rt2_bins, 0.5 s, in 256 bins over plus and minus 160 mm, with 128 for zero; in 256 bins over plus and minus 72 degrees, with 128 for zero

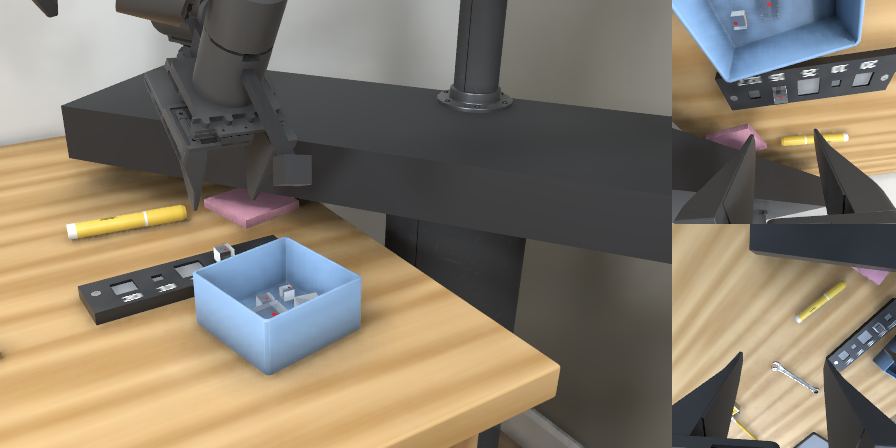R 262 -375 233, -3 1 -100, -2 100 1, 75. L 279 -153 84, -25 -42 -88, 81 -59 5, 54. Camera 815 168 353, -84 -33 -44, -37 93 1

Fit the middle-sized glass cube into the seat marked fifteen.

0 128 128 128 128 128 128 0 127 128 154 128 128 128 0
